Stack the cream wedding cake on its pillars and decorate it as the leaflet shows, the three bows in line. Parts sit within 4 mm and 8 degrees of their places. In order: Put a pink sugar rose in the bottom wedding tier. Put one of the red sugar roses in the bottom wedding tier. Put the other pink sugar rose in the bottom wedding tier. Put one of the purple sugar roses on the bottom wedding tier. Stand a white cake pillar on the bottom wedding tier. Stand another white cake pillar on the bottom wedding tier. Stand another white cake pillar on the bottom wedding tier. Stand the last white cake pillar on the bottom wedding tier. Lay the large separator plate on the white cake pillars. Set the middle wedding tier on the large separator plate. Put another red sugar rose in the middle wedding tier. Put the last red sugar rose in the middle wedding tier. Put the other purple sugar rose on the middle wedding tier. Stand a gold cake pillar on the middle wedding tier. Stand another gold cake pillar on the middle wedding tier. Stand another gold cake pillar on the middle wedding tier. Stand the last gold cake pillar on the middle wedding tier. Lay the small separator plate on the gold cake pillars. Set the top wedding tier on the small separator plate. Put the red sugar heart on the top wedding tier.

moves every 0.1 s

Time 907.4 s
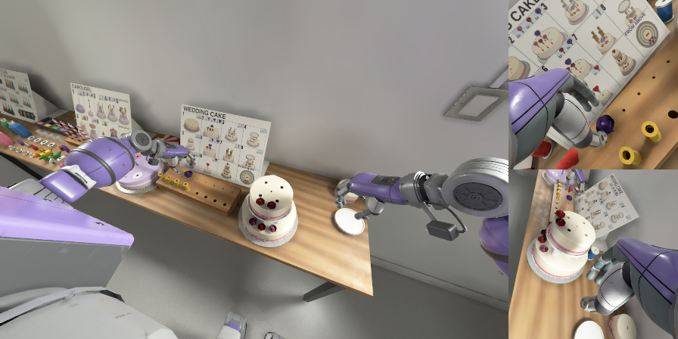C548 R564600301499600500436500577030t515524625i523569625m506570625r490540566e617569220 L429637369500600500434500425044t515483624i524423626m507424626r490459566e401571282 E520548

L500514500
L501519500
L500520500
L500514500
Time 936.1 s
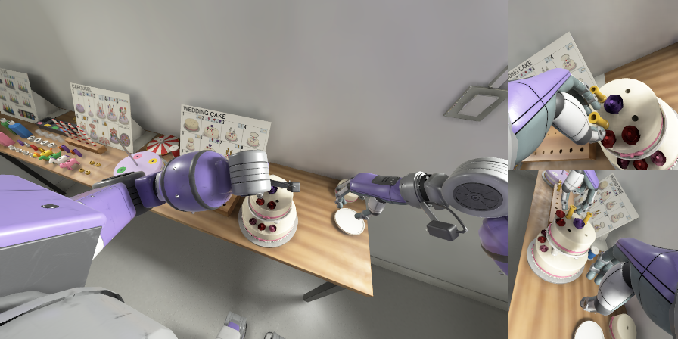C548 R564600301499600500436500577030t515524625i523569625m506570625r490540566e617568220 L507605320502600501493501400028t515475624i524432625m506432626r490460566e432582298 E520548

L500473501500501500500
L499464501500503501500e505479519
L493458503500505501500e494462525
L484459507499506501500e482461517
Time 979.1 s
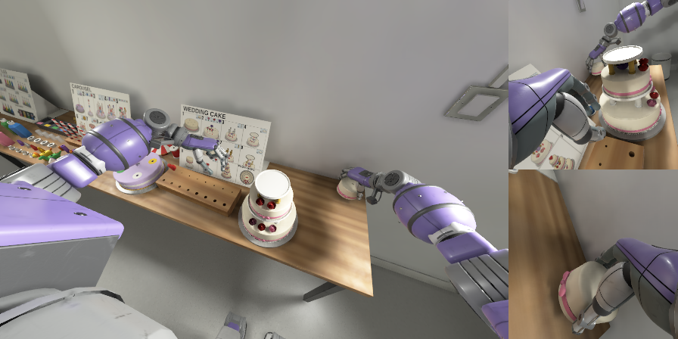C548 R602645352515597518458490590091t515492624i521601626m504596626r487595622e595577254 L470611345529591472406523475029t515475625i524432626m506431625r490459565e403567288 E520548

R483451494500492500500e528483483
R476451492500491501500e523484485
R470455490500491501500
R466457489500491501500
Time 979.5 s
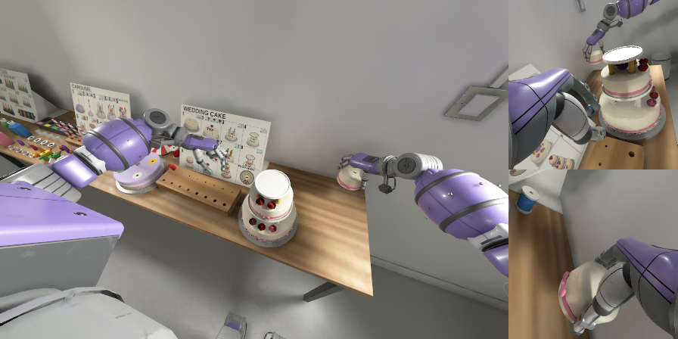C548 R593624349513597521447489584091t514493624i522601626m504595626r487595622e605570247 L470611345530591472406523475029t515475625i524432626m506431625r490459565e403567288 E520548

R462463488499492501500
R459464487500493500500
R457467486500493500500
R455469486499493501500
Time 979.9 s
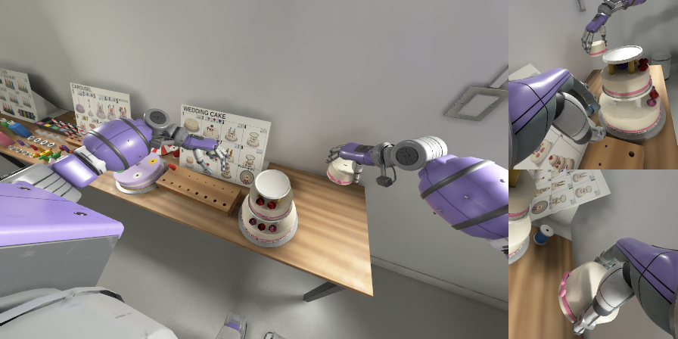C548 R575609343511597522438489578091t514492624i522601626m504595626r487595622e609567245 L470611345529591472406523475029t515475625i524432626m506431625r490459565e404567288 E520548

R455472486499493501500
R454475486500494501500
R452476485500494501500
R453478485500494500500e494495514
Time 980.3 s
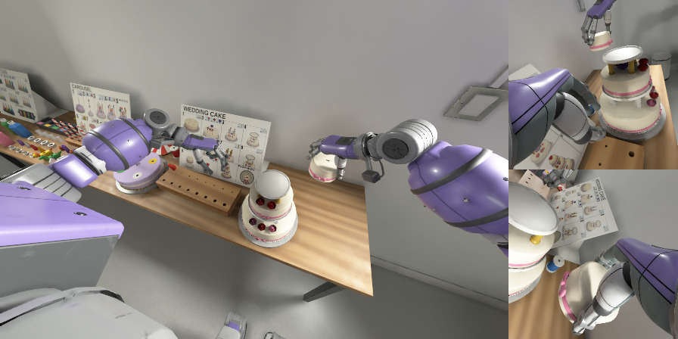C548 R555598336508597522431489572091t514492624i522601626m504595626r487595622e607566248 L470611345529591472406523475029t515475625i524432626m506431625r490459565e404567288 E520548

R453480485500495500500t500515503i499490502
R452481485500495500500
R450483484500494500500
R451487484500493500500
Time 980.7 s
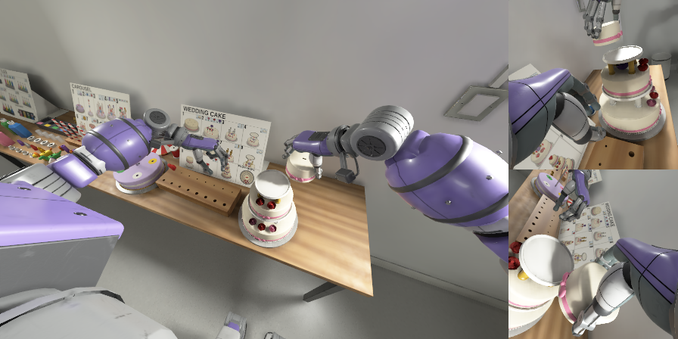C548 R533589330507597523426489566092t514491624i521601626m504595626r487595622e602565256 L470611345529591472406523475029t515475625i524432626m506431625r490459565e403567288 E520548

R454496485499492501500
R459505486499491501500
R473513491500492500500
R488515496500494500500
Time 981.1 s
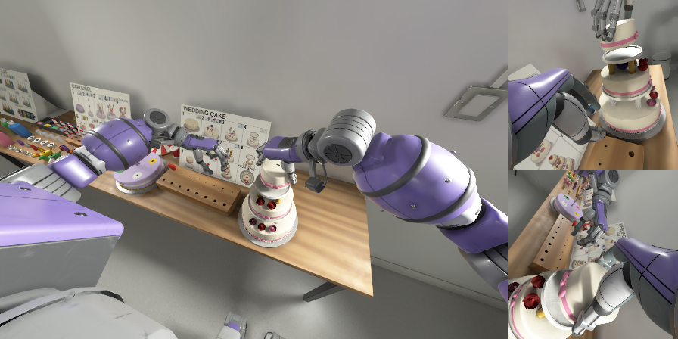C548 R516591324504597523418490557092t514491624i521600626m504595626r487595622e595568262 L470611345529591472406523475029t515475625i524432626m506431625r490459565e404567288 E520548

R497510498
hold
R500500500
hold
hold
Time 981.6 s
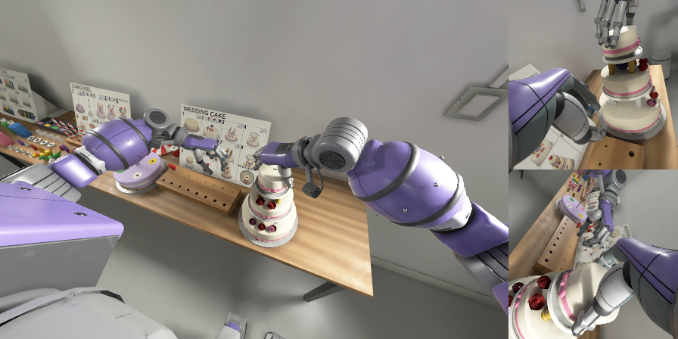C548 R515594324503597523417490555092t514491624i521600626m504595626r487595622e594569261 L470611345529591472406523475029t515475625i524432626m506431625r490459565e403567288 E520548

R499502499502500500500
R498505499503500500500
R498505499502501500500
R499503500
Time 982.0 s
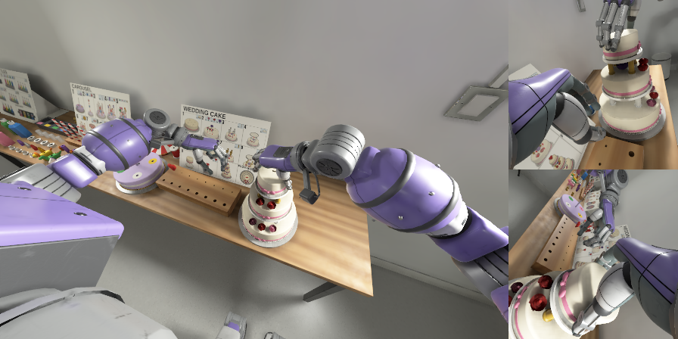C548 R515596324503597526417488555092t514491624i521600626m504595626r487595622e594570260 L470611345529591472406523475029t515475625i524432626m506431625r490459565e403567288 E520548

R500502500
R500502500
hold
Rt501516503i499491502m500494500
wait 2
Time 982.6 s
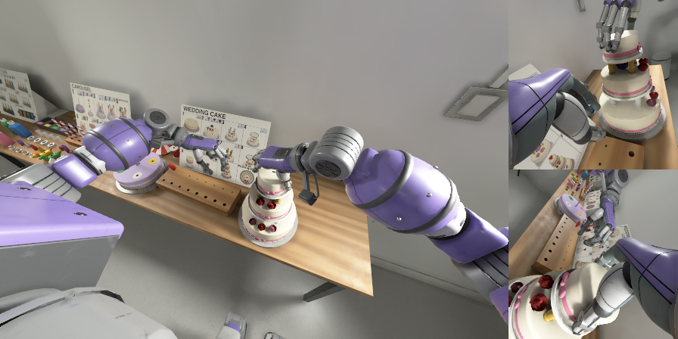C548 R515597324503597526417488555090t515492624i521600626m504594626r487595622e594571260 L470611345529591472406523475029t515475625i524432626m506431625r490459565e404567288 E520548

Rt501511503i499494502m500496500 L494502503501497502500t500499499i500501499m500501500
Rt500503501i500498501m500499500 L486505507501494503500
Rt499500500i500501500m500501500 L476508512501490504500t500499500i500501500
Rt500501500i500501500r500502500 L469511516502486506500
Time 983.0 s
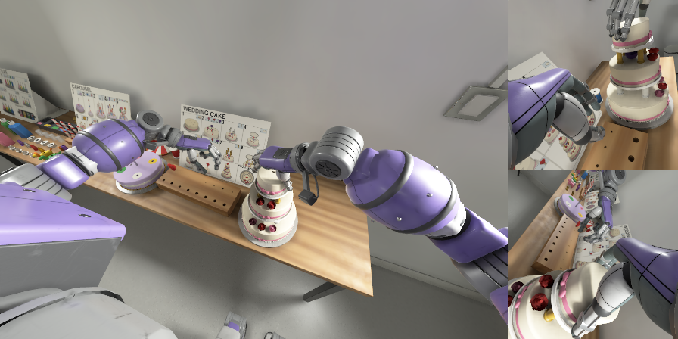C548 R515597324503597525417488555096t514488623i521602626m504596626r487595622e594571260 L462614349527593477408518464027t515474624i524433625m506432625r490459565e401566286 E520548

Rt500499499i500502499m500501500r500503500 L467512518503485507500
Ri500502499m500502500r500503500 L465512519502485507500
Rt500494497i500507497m500507500r500507500 L465512519502484507500e492490495
R500499500t500490495i500513494m500515497r500514497 L465513518502484507500e492490496
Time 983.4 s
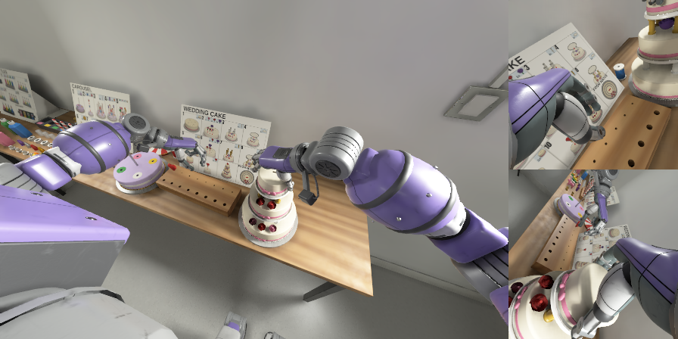C548 R515597324503597526417488555096t514485621i521603625m504601626r487602622e594571260 L446620358522597486418510443026t515474625i524433626m506432625r490459565e397562284 E520548

R501491500t501491495i500515491m500514495r500514496 L465513518503485507500
R500480500t501497498i500509495m500509496 L465513518503484507500
R500468500t501501501i500502498 L465511519503484508500
R502463499498502500500t502502502i500499501 L466513519502485508500
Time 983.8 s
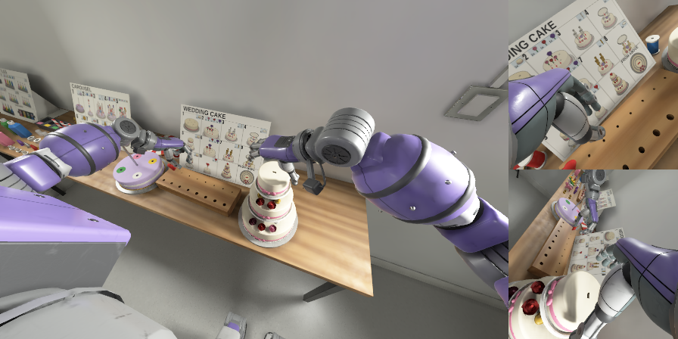C548 R515586323503597525418488555096t515480619i521614620m504613621r487614618e594567262 L430625366513599494433504426026t515474625i524433626m506432625r490459565e395560282 E520548

R509459497496505501500t501501501e505474509 L466513519502485507500
R518458493494506502500t499501500 L466513519502484507500
R531469487493507502500 L467512518502485507500
R541484482492507502500 L470511517502486507500
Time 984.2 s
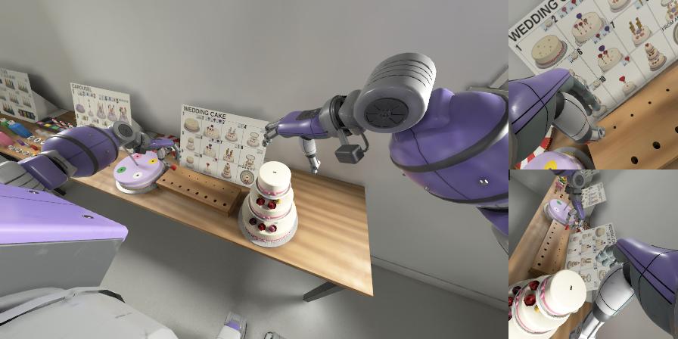C548 R525571319502599516424491564096t515481619i521613620m504613621r487614618e600557263 L415631374504600498452500412026t515474625i524433626m506432625r490459565e398562285 E520548

R546496479493507502500 L478509513502489506500
R547505479494506501500 L486505509502493504500
R548509479495506501500 L493503504
R547510479495506501500
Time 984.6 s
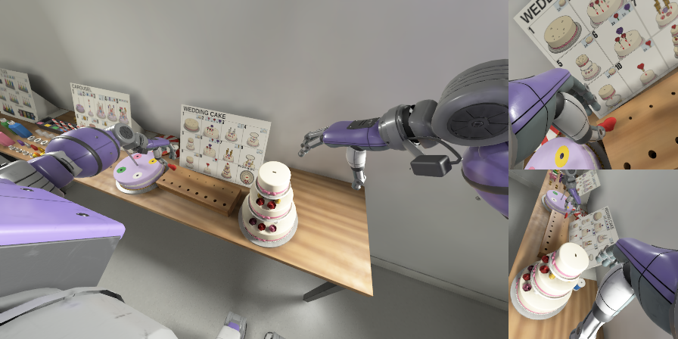C548 R546573309501600508430495572096t515481619i521613620m504613621r487614618e612557247 L409633378500600500460500408026t515474625i524433626m506432625r490459565e400563286 E520548

R547510478494505501500 L500500500
R543509480494505501500
R533507485496504501500
R522504490497502500500
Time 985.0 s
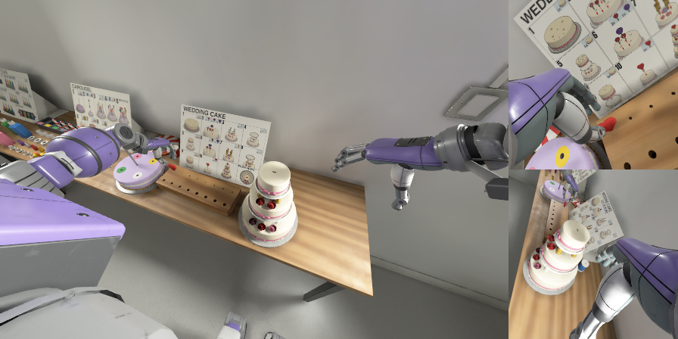C548 R562576301500600501435499576096t515481619i521613620m504613621r487614618e620555229 L409633378500600500460500408026t515474625i524433626m506432625r490459565e400563286 E520548

R510502496498501500500
hold
hold
hold
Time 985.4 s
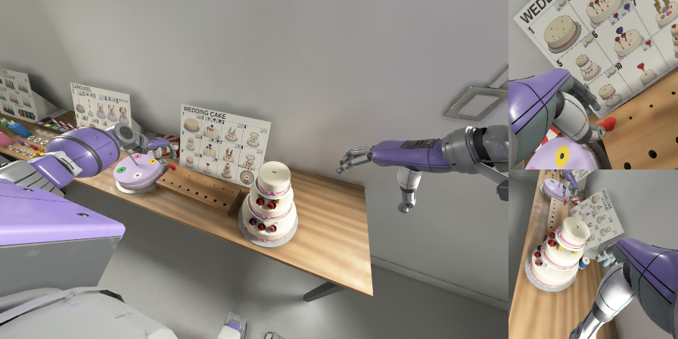C548 R564577301500600500436500577096t515481619i521613620m504613621r487614618e621554226 L409633378500600500460500408026t515474625i524433626m506432625r490459565e400563286 E520548

R500500500 L500509500500498500500
L500518500500496500500
L500521500
L500518501
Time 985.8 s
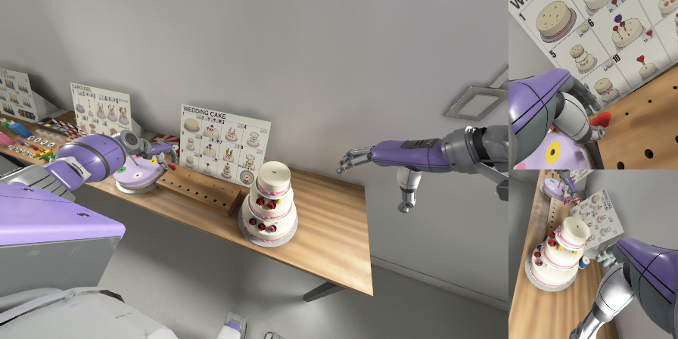C548 R564577301500600500436500577096t515481619i521613620m504613621r487614618e621554226 L409640378500600500463500407026t515474625i524433626m506432625r490459565e402567287 E520548

L500511500
hold
L500500500
hold
Lt500497500i500503500m500502501
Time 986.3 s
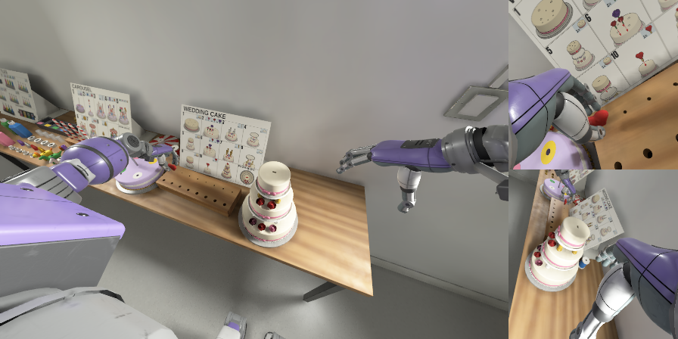C548 R564577301500600500436500577096t515481619i521613620m504613621r487614618e621554226 L409642378500600500463500407026t515474625i524433626m506432625r490459565e404568288 E520548

Lt500494500i500506500m500504501
Li500506500m500505500
Lt500495500i500506500m500506500
Lt500495500i500506500m500506500
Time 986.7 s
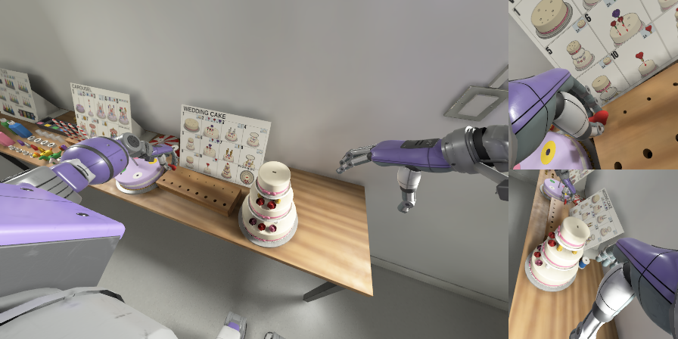C548 R564577301500600500436500577096t515481619i521613620m504613621r487614618e621554226 L409642378500600500463500407013t515467625i524440626m506439626r490459565e404568288 E520548

Lt500495500i500506500m500505500
Lt500495500m500506500
Lt500497499m500502499
Lt500493497i499505498m500503498r500500499
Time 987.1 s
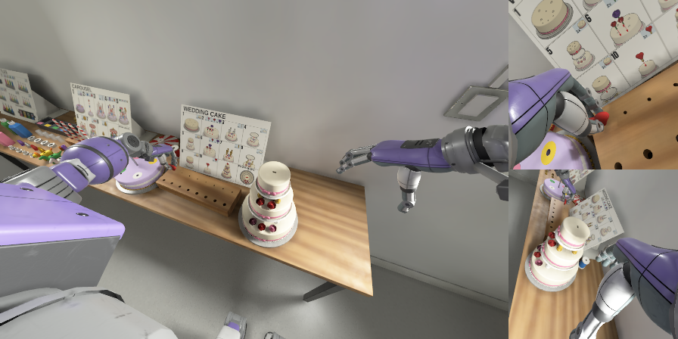C548 R564577301500600500436500577096t515481619i521613620m504613621r487614618e621554226 L409642378500600500463500407008t515465625i524443626m506442626r490459565e404568288 E520548

Lt501489496i498506497m500504497r500500497
L500499500t501487496i498507497m500506497
L500490500t501488496r500500497
L500480500r500500497
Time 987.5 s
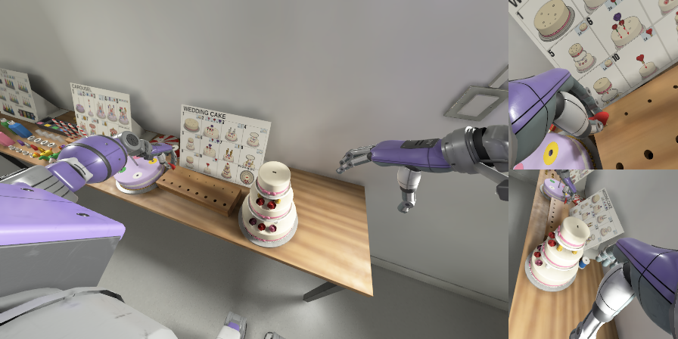C548 R564577301500600500436500577096t515481619i521613620m504613621r487614618e621554226 L409639378500600500463500407007t515464624i523443626m506442625r490459562e403567287 E520548

L500469499
L503461498r500500497
L509456496e481470492
L516455492r500499497e481466491
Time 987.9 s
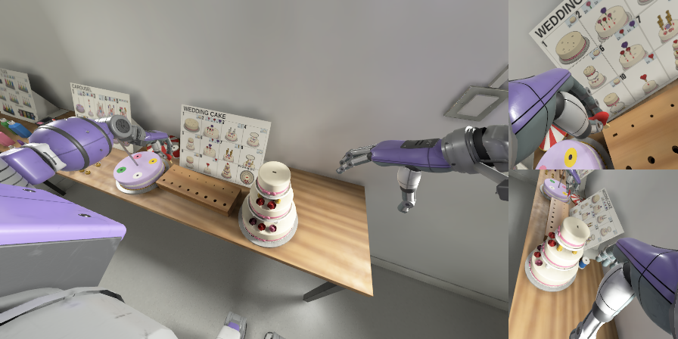C548 R564577301500600500436500577096t515481619i521613620m504613621r487614618e621554226 L412622377499600500463500407006t515464624i523443626m506442625r490459558e395557284 E520548

L525459487500499500500
L533464484
L539472481r500499499
L541478480
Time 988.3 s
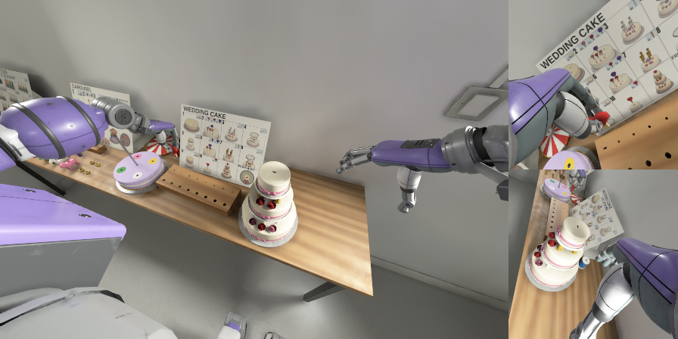C548 R564577301500600500436500577096t515481619i521613620m504613621r487614618e621554227 L427607369499600501464500407006t515464624i523443626m506442625r490458556e389545280 E520548

L543482479
L544482479
L544482478499499499500
L544483478
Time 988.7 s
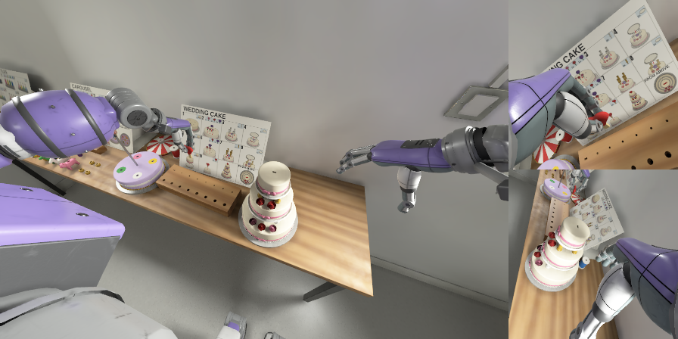C548 R564577301500600500436500577096t515481619i521613620m504613621r487614618e621554227 L446599359499600500465500406006t515464624i523443626m506442625r490457556e389543279 E520548

L543483479
L543483479
L543483479
L545482479500500500500
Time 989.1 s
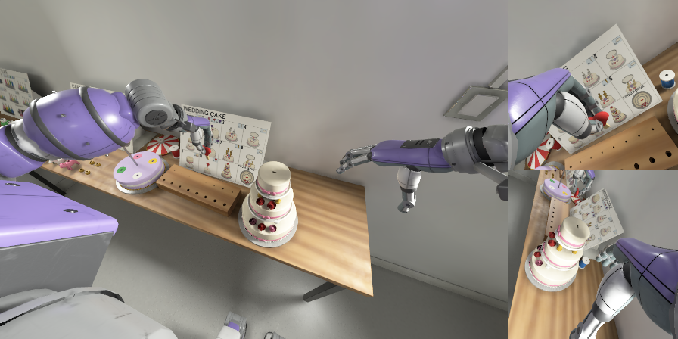C548 R564577301500600500436500577096t515481619i521613620m504613621r487614618e621554227 L465592350500600500465500406006t515464624i523443626m506442625r490457556e393549284 E520548

L545482479
L543483479
L544483478
L543483479499499500500
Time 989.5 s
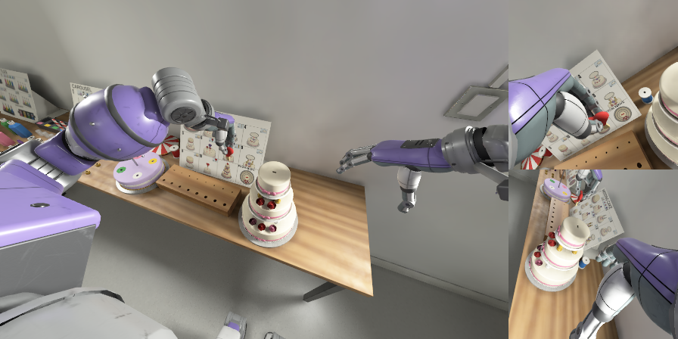C548 R564577301500600500436500577096t515481619i521613620m504613621r487614618e621554227 L485584341500600500466500406006t515464624i523443626m506442625r490457556e405560295 E520548

L544483479e543511530
L544483479
L544483478500500500500e547499528
L543484478e544486527
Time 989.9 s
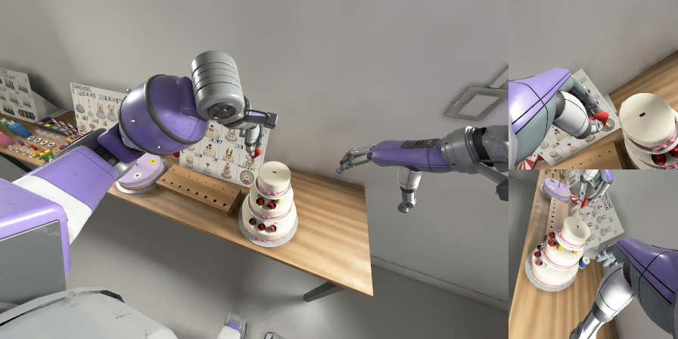C548 R564577300500600500436500577096t515481619i521613620m504613621r487614618e621554226 L504576331500600500467500406006t515464624i523443626m506442625r490457556e425562308 E520548

L538489481e536479523
L532495484e530480517
L521504490e516486509
L510510495e503491503
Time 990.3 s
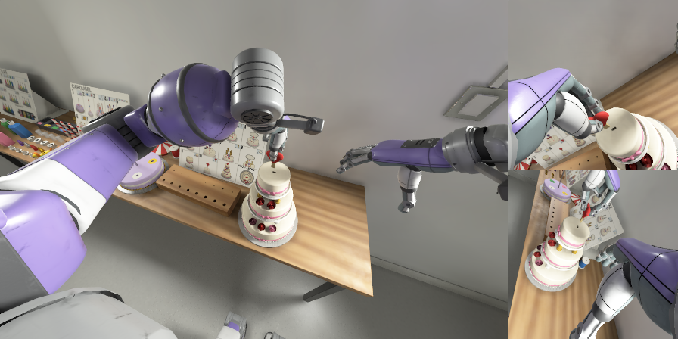C548 R564576300500600500436500577096t515481619i521613620m504613621r487614618e621554227 L516576325500600500467500406006t515464624i523443626m506442625r490457556e438554315 E520548

L503509498e499496500
hold
hold
hold
L500501501498496499500e500495502
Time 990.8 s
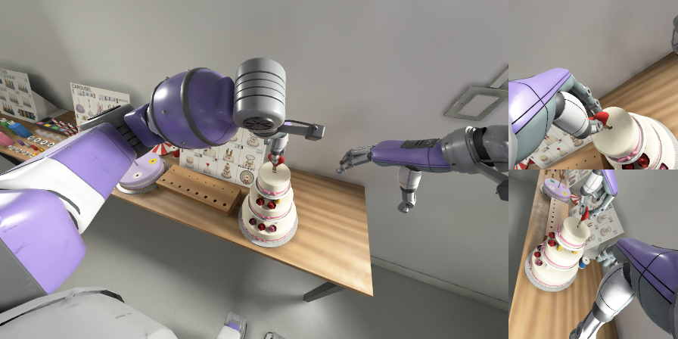C548 R564577301500600500436500577096t515481619i521613620m504613621r487614618e621554226 L516577325500600500467500406006t515464624i523443626m506442625r490457556e438553316 E520548

L500502502496493499500e500490503
L500503502497495499500
L500503500
L500504500
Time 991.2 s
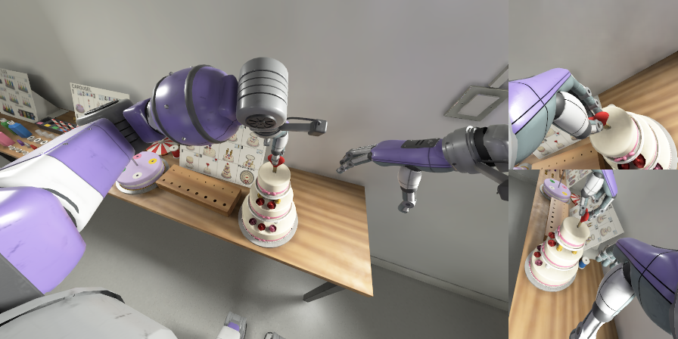C548 R564577300500600500436500577096t515481619i521613620m504613621r487614618e621554226 L517579325501600496473497404006t515464624i523443626m506442625r490457556e438551316 E520548

L500502500t502489496i499506498r499499499
L500502500
L500502500
hold
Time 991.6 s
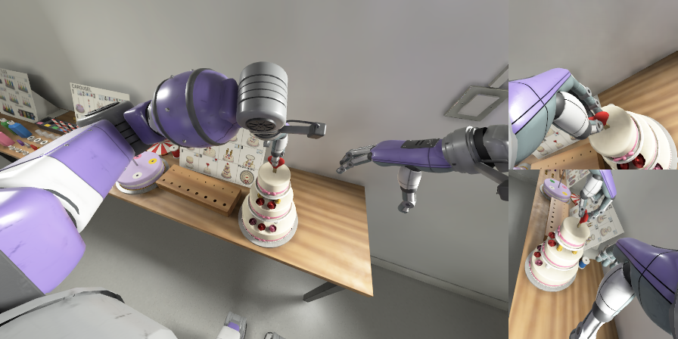C548 R564577300500600500436500577096t515481619i521613620m504613621r487614618e621554226 L517580325501600496473497404007t515464624i524443626m506442625r489457555e437552316 E520548

hold
hold
L500502500
L500505500
L500507500
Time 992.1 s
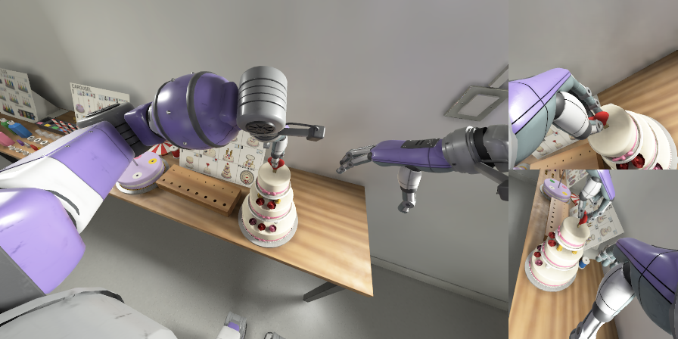C548 R564577300500600500436500577096t515481619i521613620m504613621r487614618e621554226 L517581325501600496473497404007t515464624i524443626m506442625r489457555e437553316 E520548

L500507500
L500506500
L500506500
L500505500
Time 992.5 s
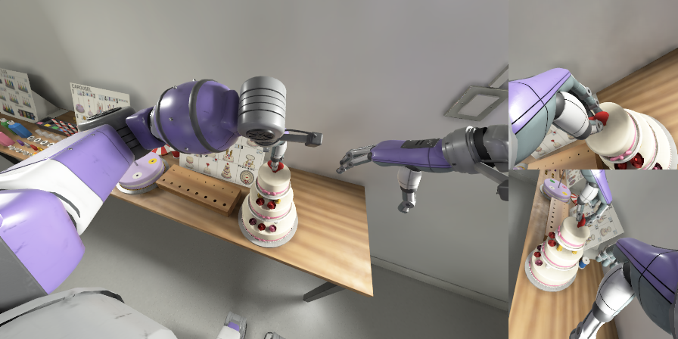C548 R564577300500600500436500577096t515481619i521613620m504613621r487614618e621554226 L517584325501600496473497404007t515464624i524443626m506442625r489457555e437554315 E520548

L500503500
hold
hold
Lt502492498i499504499m499504499
Lt501497499i500501499m500501499
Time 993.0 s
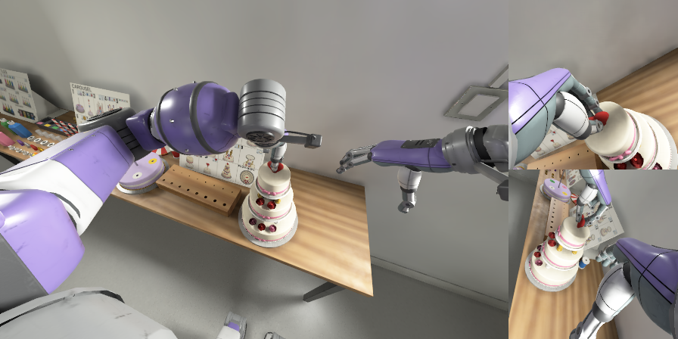C548 R564577300500600500436500577096t515481619i521613620m504613621r487614618e621554226 L517584325501600496473497404007t515464624i524443626m506442625r489457555e437554315 E520548

Lt500501500i500499500m500499500
Lt500501500i500499500m500498500
Lt500502500i500498500m500498500
Lt500502500i500498500m500498500
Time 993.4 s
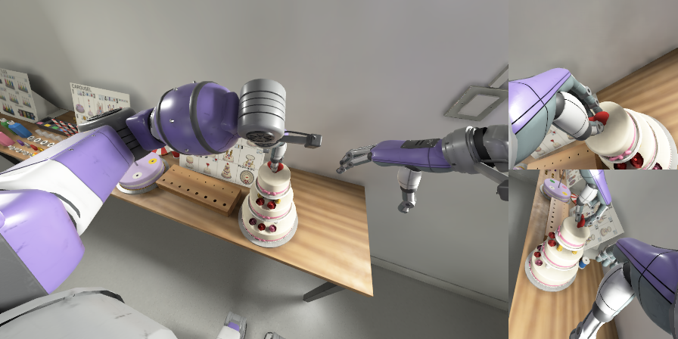C548 R564577300500600500436500577096t515481619i521613620m504613621r487614618e621554226 L517584325501600496473497404011t515466624i524442626m506440625r489457555e437554315 E520548

Lt500506500i500493500m500495500r500501502
Lt500511500i500488500m500490500r501502506
Lt500512500i500487500m500487500r501503506
Li500491500m500491500r500502506
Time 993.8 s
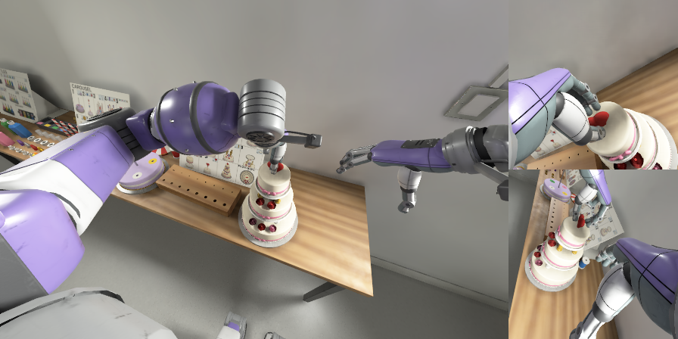C548 R564577300500600500436500577096t515481619i521613620m504613621r487614618e621554226 L517584325501600496473497404032t515477624i524430626m506430625r490459560e437555315 E520548

Lr500501505
hold
Lr500500502
Lr500500501
L500499500
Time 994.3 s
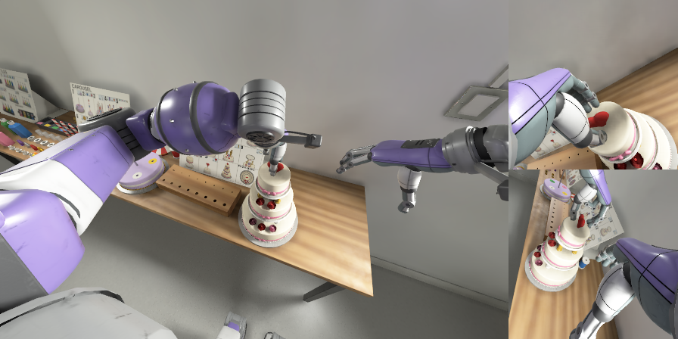C548 R564577300500600500436500577096t515481619i521613620m504613621r487614618e621554226 L517584325501600496473497404040t515481624i524426626m506426625r490460566e437555315 E520548

L500491500
L500482500e502487504
L499472500500501500500e501474506
L497465501500502500500e496463506
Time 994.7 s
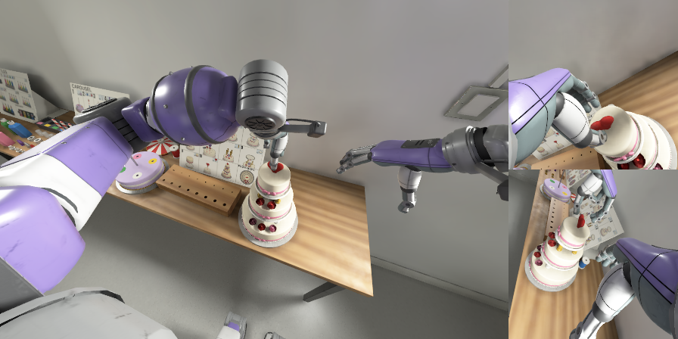C548 R564577300500600500436500577096t515481619i521613620m504613621r487614618e621554226 L516577325501600496472497404040t515481624i524426626m506426625r490460566e437548317 E520548

L491462503500504500500e488462502
L483462505501507501500e480471496
L471474508501508501500e467485489
L462487511501507500500
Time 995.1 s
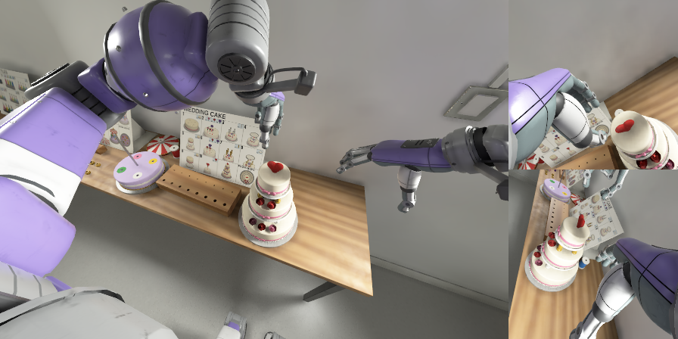C548 R564577301500600500436500577096t515481619i521613620m504613621r487614618e621554227 L509562328500600498464498407040t515481624i524426626m506426625r490460566e428536315 E520548

L457501513500506500500
L456508513500505500500
L456515513501505500500
L457518512501505500500
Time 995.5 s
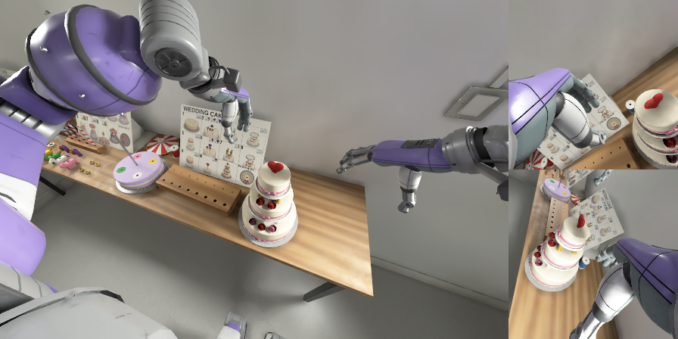C548 R564577300500600500436500577096t515481619i521613620m504613621r487614618e621554226 L490565333500600499456499410040t515481624i524426626m506426625r490460566e406538302 E520548

L461522511501505500500
L467525510501506500500
L480522506501505500500
L490518503500503501500
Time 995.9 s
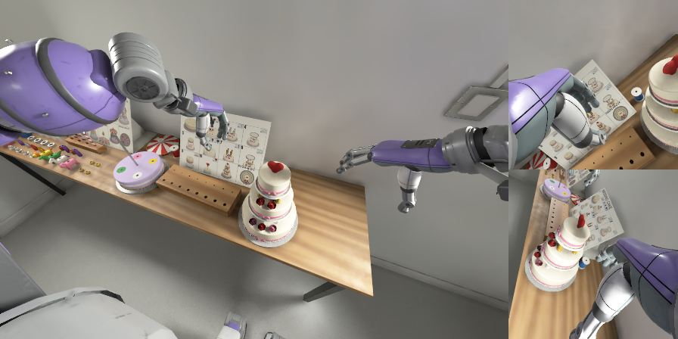C548 R564577300500600500436500577096t515481619i521613620m504613621r487614618e621554226 L476575337500600500449500414040t515481624i524426626m506426625r490460566e394537288 E520548

L497510501500502501500
hold
hold
hold
